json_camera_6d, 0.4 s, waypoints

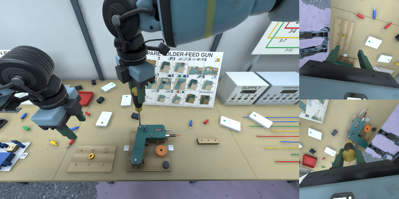R -39 -12 360, 1 70 71, 63 55 -55, 31. L -236 89 366, 0 71 70, 0 -70 71, 57. Base. Head 0 45. Camera 498, 0 -71 -71
{"right": {"position": [-0.039, -0.012, 0.360], "rotation": [0.780, -0.449, 0.435, 0.626, 0.553, -0.551], "gripper": 0.031}, "left": {"position": [-0.236, 0.089, 0.366], "rotation": [-1.000, 0.001, -0.001, -0.001, -0.703, 0.711], "gripper": 0.057}, "base": [0.000, 0.000, 0.000], "head": [-0.002, 0.786]}

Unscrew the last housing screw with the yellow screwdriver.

{"right": {"position": [-0.039, -0.009, 0.363], "rotation": [0.780, -0.449, 0.436, 0.626, 0.552, -0.551], "gripper": 0.000}, "left": {"position": [-0.236, 0.089, 0.366], "rotation": [-1.000, 0.001, -0.001, -0.001, -0.704, 0.711], "gripper": 0.057}, "base": [0.000, 0.000, 0.000], "head": [-0.001, 0.784]}
